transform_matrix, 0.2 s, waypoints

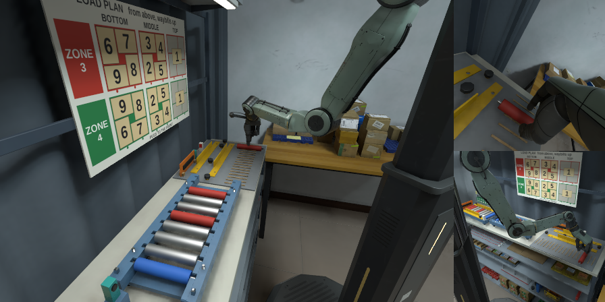R 651 80 928, 1 -2 -100, 77 -63 2, 20, tips 20 29 148, 20 84 151, 8 53 89, -13 49 79. Base. Camera -343 676 1385, 83 -38 -41, -41 -91 2
matrix: 0.632 0.775 0.012 0.651 0.775 -0.632 -0.015 0.080 -0.004 0.019 -1.000 0.928; gripper: 0.020; thumb: 0.020 0.029 0.148; index: 0.020 0.084 0.151; middle: 0.008 0.053 0.089; ring: -0.013 0.049 0.079
base: 0.000 0.000 0.000

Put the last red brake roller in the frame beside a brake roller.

matrix: 0.632 0.775 0.024 0.662 0.775 -0.632 -0.017 0.071 0.002 0.029 -1.000 0.921; thumb: 0.019 0.029 0.149
